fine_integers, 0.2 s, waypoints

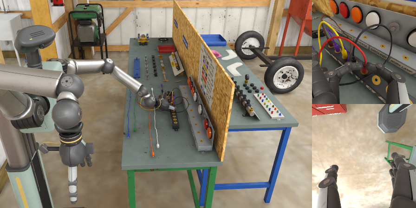R 340 -592 435, 0 0 -100, 0 100 0, 126, tips 0 -75 145, 23 74 147, 0 74 147, -23 74 147. L 763 465 67, 73 49 -47, 57 -82 1, 6, tips 0 13 129, 23 -103 129, 0 -11 130, -23 -96 135. Base. Camera 537 -1236 1057, 5 87 -49, 100 -6 0
34022,-59168,43501,1,-31394,-30,12610,0,-7532,14508,2303,7365,14673,0,7365,14673,-2303,7365,14673,76260,46510,6671,-23552,-7444,-14170,638,0,1296,12944,2303,-10253,12883,0,-1112,13029,-2303,-9634,13455,0,0,0

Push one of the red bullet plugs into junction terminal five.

34017,-59153,43505,2,-31404,-37,12610,0,-7528,14510,2303,7360,14675,0,7360,14675,-2303,7360,14675,76272,46493,6456,-23556,-7442,-14163,611,0,1259,12969,2303,-10253,12860,0,-1141,13045,-2303,-9954,13158,-13,-18,-5
